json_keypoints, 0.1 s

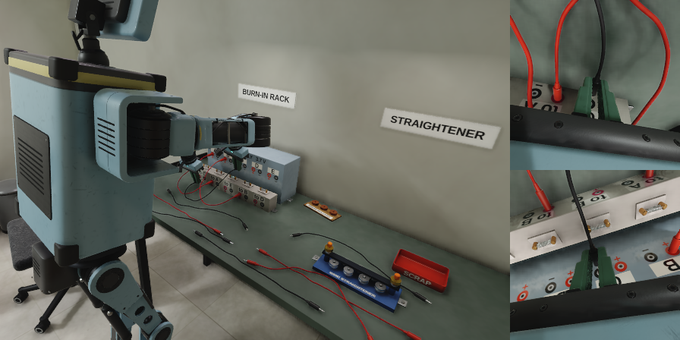R 579 -25 133, 32 12 -94, 0 99 12, 10. L 488 155 33, 32 0 -95, -1 100 0, 10. Base. Camera -321 -797 641, 73 55 -40, 62 -78 7
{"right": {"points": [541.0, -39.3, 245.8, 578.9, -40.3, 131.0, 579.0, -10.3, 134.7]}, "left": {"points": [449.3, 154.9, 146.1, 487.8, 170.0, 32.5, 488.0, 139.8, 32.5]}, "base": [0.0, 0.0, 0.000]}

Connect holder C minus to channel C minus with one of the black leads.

{"right": {"points": [545.1, -39.1, 245.9, 582.9, -35.2, 131.6, 583.0, -15.2, 134.1]}, "left": {"points": [453.4, 154.9, 146.2, 491.9, 165.1, 32.5, 492.0, 144.9, 32.5]}, "base": [-0.1, 0.0, 0.000]}
